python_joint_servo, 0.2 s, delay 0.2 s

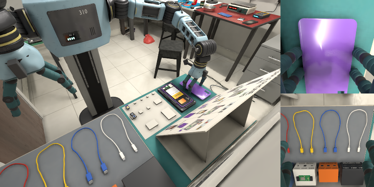R joints 122 46 -103 98 -67 98 141, 463 -198 1046, 0 0 -100, 0 100 0, 112, tips 19 -66 131, 19 66 131, -19 66 131, -19 -66 131. L joints 70 65 -82 82 -97 78 109, 496 416 778, 0 0 -100, -3 100 0, 72, tips 19 44 131, 19 -44 131, -19 -45 131, -19 44 131. Torso joints 623. Base. Camera 809 -123 1297, -59 37 -71, 56 83 -3
right.servo_j([2.128, 0.806, -1.793, 1.711, -1.169, 1.703, 2.460])
right.gripper.move(0.112)
right.move_thumb(0.019, -0.066, 0.131)
right.move_index(0.019, 0.066, 0.131)
right.move_middle(-0.019, 0.066, 0.131)
right.move_ring(-0.019, -0.066, 0.131)
left.servo_j([1.218, 1.143, -1.440, 1.432, -1.690, 1.362, 1.897])
left.gripper.move(0.072)
left.move_thumb(0.019, 0.044, 0.131)
left.move_index(0.019, -0.044, 0.131)
left.move_middle(-0.019, -0.045, 0.131)
left.move_ring(-0.019, 0.044, 0.131)
torso.move(0.623)
base.move(0.000, 0.000, 0.000)

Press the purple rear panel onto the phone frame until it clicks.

left.servo_j([1.247, 1.155, -1.424, 1.479, -1.688, 1.409, 1.928])
left.gripper.move(0.057)
left.move_thumb(0.019, 0.041, 0.131)
left.move_index(0.019, -0.039, 0.131)
left.move_middle(-0.019, -0.040, 0.131)
left.move_ring(-0.019, 0.039, 0.131)
